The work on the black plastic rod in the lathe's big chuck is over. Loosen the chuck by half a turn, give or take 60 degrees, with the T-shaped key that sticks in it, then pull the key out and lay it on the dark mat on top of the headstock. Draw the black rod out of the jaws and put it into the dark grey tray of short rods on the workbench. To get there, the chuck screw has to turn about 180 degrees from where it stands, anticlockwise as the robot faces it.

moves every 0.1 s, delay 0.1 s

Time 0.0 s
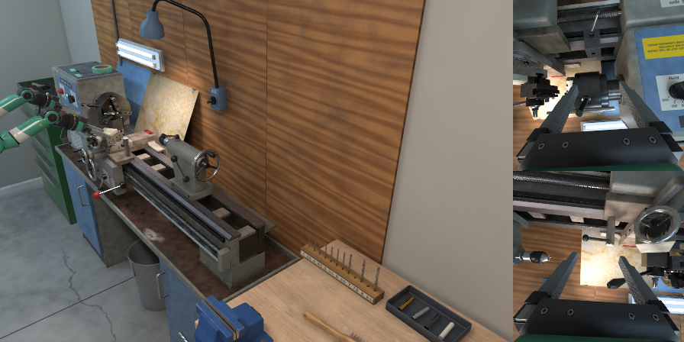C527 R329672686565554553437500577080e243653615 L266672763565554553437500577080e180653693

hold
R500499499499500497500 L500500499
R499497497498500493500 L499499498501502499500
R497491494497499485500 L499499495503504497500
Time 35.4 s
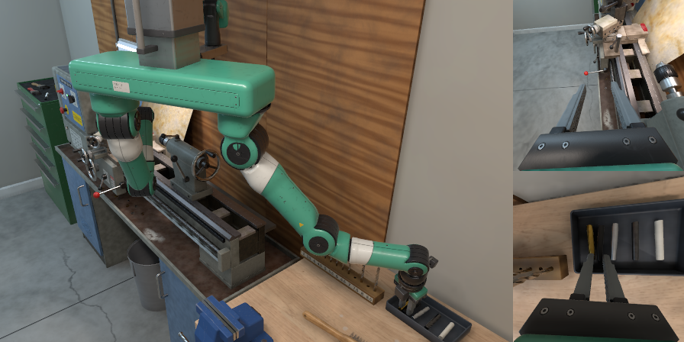C527 R605724470515594529550518415017e539656467 L369658630453564561578498563048e400667558

R500492500
R501482500
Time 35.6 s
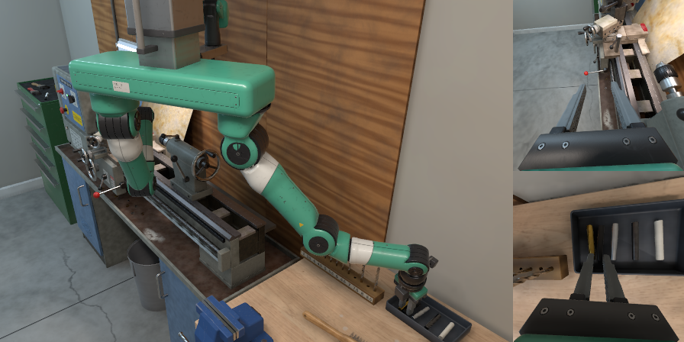C527 R605723470515594529550518415017e539656467 L369658630453564561578498563048e400667558

R501472500
R503462499500501498500
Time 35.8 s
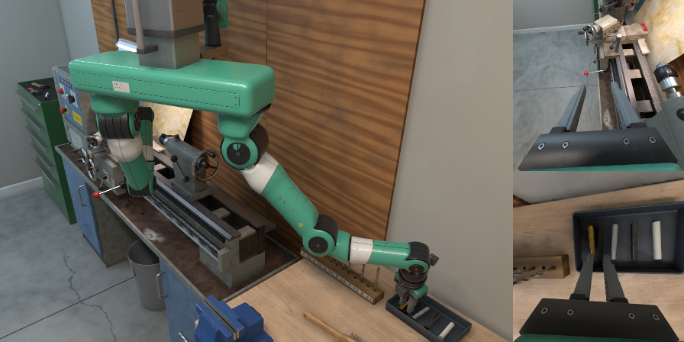C527 R605719470515594529550518415017e539656467 L369658630453564561578498563048e400667558

R504454498500502495500
R505448496500503491500
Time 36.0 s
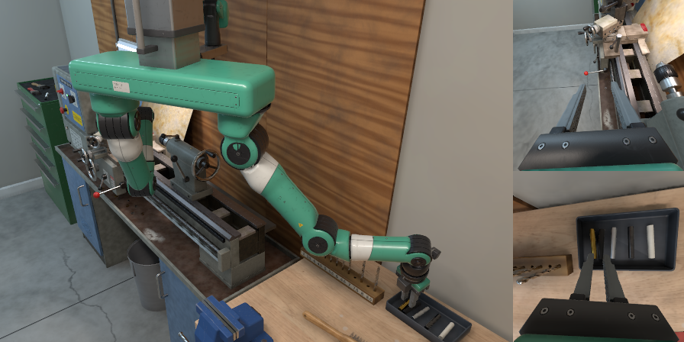C527 R606712470517594529550517415017e538656467 L369658630453564561578498563048e400667558

R505443495500504488500
R504442494500504486519
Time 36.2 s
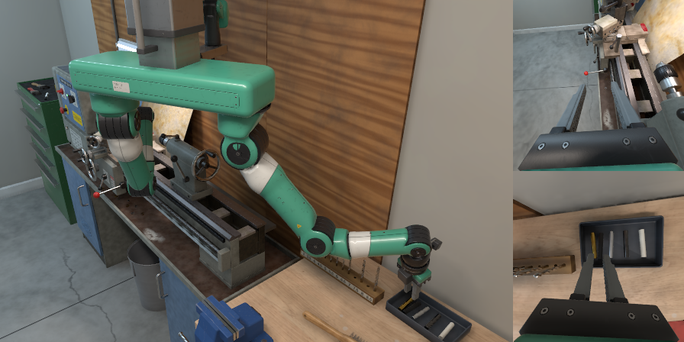C527 R607704469523593528549514414017e536658467 L369658630453564561578498563048e400667558

R500445495500504485500
R498454497499504487539
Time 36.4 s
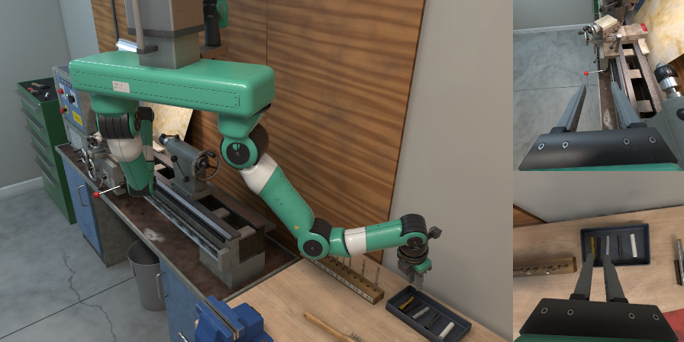C527 R607695468531591528548510413024e535659467 L369658630453564561578498563048e400667558

R496465498499503490500
R496477499500502493500
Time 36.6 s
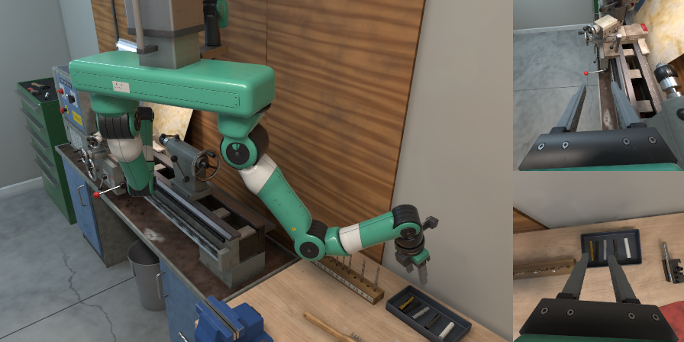C527 R607689468538589526546506412053e533660467 L369658630452564561578498563048e400667558

hold
hold
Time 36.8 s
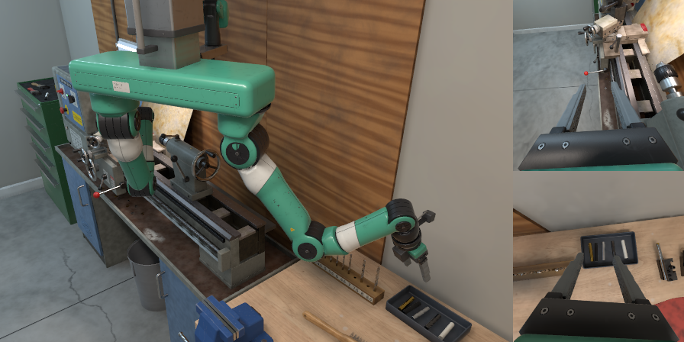C527 R606686467541588526546505411056e532661467 L369658630453564561578498563048e400667558

R500498500500500500500
hold
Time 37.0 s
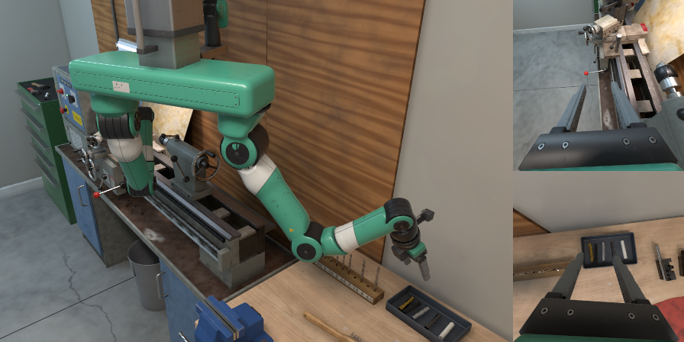C527 R606685467541587526546505411056e532661467 L369658630453564561578498563048e400667558

hold
hold
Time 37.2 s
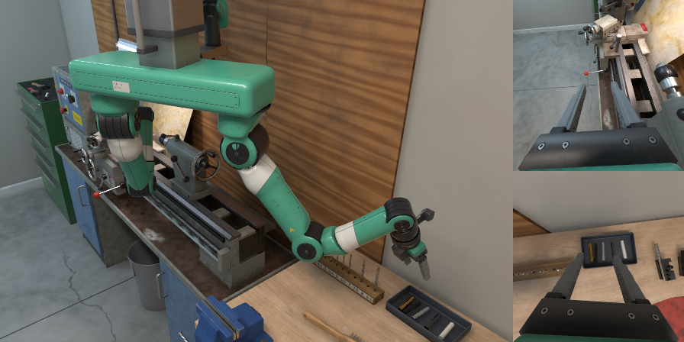C527 R606685467541588526546505411056e532661467 L369658630453564561578498563048e400667558

hold
hold
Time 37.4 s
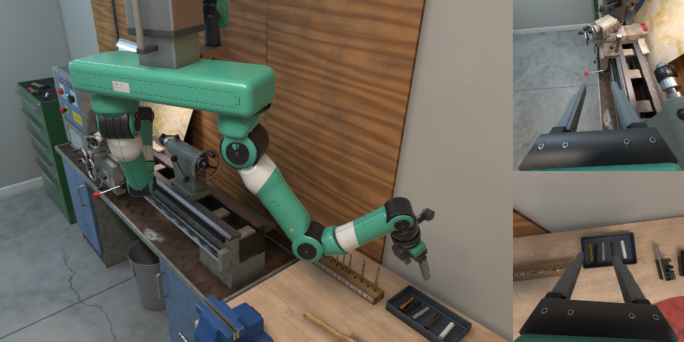C527 R606685467541588526546505411056e532661467 L369658630453564561578498563048e400667558

hold
hold
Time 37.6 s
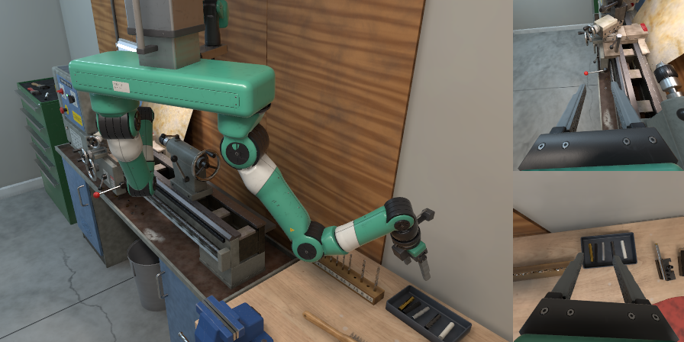C527 R606685467541588526546505411056e532661467 L369658630453564561578498563048e400667558

hold
hold
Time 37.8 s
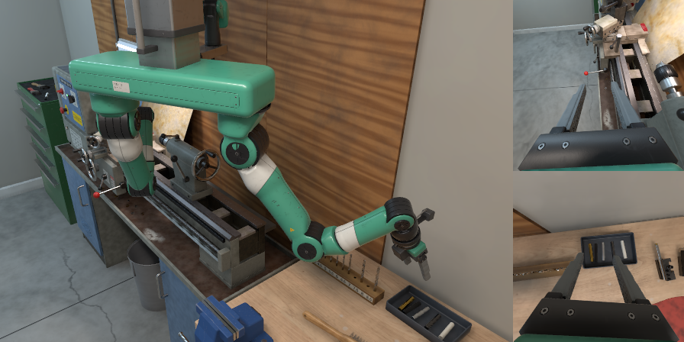C527 R606685467541588526546505411056e532661467 L369658630453564561578498563048e400667558

hold
hold
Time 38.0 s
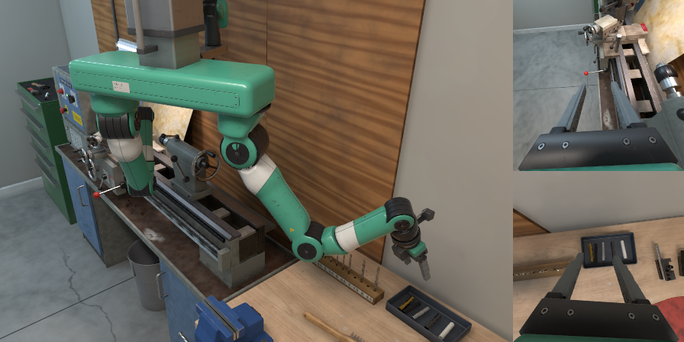C527 R606685467541588526546505411056e532661467 L369658630453564561578498563048e400667558

done
